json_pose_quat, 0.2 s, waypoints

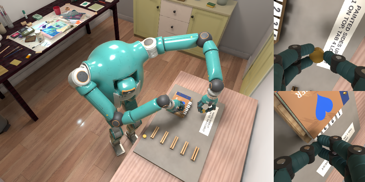R 383 242 114, 6 65 -76, 7 76 65, 0, tips 0 -4 145, 12 5 146, -12 4 147. L 480 357 128, 1 1 -100, 72 69 1, 13, tips 0 14 145, 12 -16 146, -12 -17 147. Base. Camera 789 -352 1100, -53 34 -77, 54 84 0
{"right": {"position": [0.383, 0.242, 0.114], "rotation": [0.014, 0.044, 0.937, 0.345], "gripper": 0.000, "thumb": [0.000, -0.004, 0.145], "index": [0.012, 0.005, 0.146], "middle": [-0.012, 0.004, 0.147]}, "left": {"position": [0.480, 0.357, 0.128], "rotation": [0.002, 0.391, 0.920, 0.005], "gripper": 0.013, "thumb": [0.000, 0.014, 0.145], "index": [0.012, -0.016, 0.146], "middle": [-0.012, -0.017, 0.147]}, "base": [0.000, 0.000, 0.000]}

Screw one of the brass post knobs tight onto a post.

{"right": {"position": [0.383, 0.241, 0.114], "rotation": [0.015, 0.044, 0.937, 0.345], "thumb": [0.000, -0.002, 0.144], "index": [0.012, 0.004, 0.145], "middle": [-0.012, 0.002, 0.146]}, "left": {"position": [0.435, 0.348, 0.132], "rotation": [0.001, 0.178, 0.984, 0.005], "gripper": 0.000, "thumb": [0.000, -0.005, 0.136], "index": [0.012, -0.002, 0.141], "middle": [-0.012, 0.001, 0.140]}}
